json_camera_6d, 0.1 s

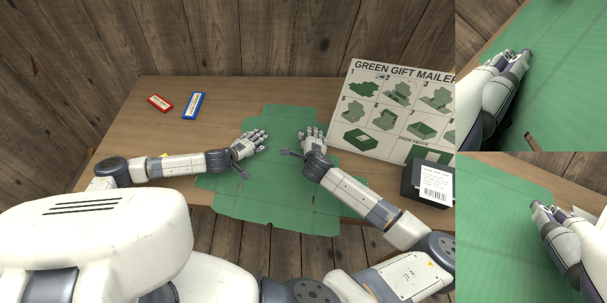R 280 4 904, -3 28 96, 40 -88 27, 30, tips 55 104 74, 27 144 97, 4 153 102, -18 148 95, -34 122 87. L 95 23 954, 30 35 89, -59 80 -11, 35, tips 55 -104 74, 28 -148 90, 5 -159 94, -17 -148 91, -39 -124 84. Base. Camera 1533, -10 -60 -80
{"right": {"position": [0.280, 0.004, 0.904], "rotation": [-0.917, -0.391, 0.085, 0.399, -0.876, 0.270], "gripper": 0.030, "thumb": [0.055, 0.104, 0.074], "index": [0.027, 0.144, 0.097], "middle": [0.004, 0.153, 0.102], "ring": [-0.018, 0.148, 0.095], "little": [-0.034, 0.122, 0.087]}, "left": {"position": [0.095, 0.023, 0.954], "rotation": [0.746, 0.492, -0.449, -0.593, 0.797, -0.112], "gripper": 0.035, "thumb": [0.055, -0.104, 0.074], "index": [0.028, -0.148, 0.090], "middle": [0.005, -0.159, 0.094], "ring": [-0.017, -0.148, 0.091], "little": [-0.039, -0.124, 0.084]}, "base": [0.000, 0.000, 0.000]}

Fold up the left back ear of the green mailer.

{"right": {"position": [0.295, 0.007, 0.902], "rotation": [-0.909, -0.406, 0.093, 0.416, -0.869, 0.268], "gripper": 0.029, "thumb": [0.055, 0.104, 0.074], "index": [0.027, 0.144, 0.097], "middle": [0.005, 0.153, 0.102], "ring": [-0.018, 0.148, 0.094], "little": [-0.040, 0.123, 0.084]}, "left": {"position": [0.091, 0.035, 0.971], "rotation": [0.758, 0.474, -0.448, -0.602, 0.773, -0.201], "gripper": 0.020, "thumb": [0.054, -0.104, 0.076], "index": [0.027, -0.139, 0.102], "middle": [0.004, -0.144, 0.111], "ring": [-0.019, -0.142, 0.098], "little": [-0.040, -0.123, 0.086]}, "base": [0.000, 0.000, 0.000]}
